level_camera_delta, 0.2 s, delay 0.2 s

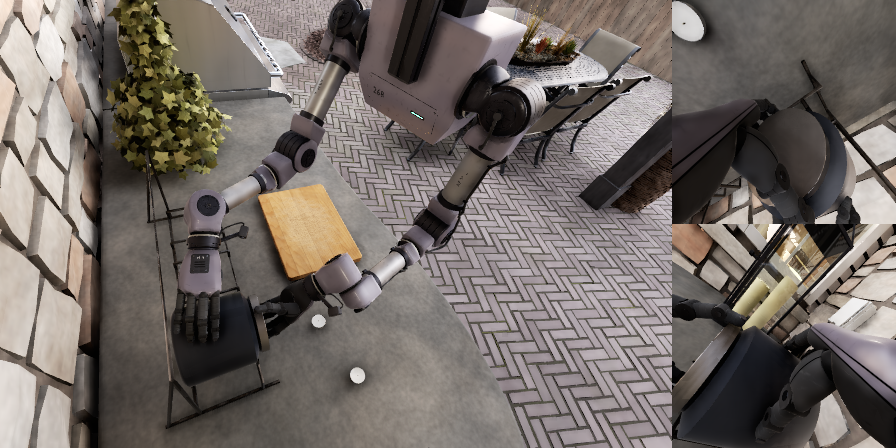R -167 657 289, -1 90 -43, 22 -41 -88, 96, tips 15 -15 122, 26 105 124, 5 106 125, -16 107 122, -40 102 103. L -77 707 301, -91 -5 -41, 7 -100 -3, 96, tips 15 21 118, 28 -124 112, 5 -123 115, -17 -116 116, -40 -101 104. Base. Camera 1766, 11 75 65, 99 -15 0

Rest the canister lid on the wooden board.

R502511502502501499495t506535506i498481504m500481501r500500500 L504501499530500513500t499497501i500502501m500502500r500499499l497488492 B500500500
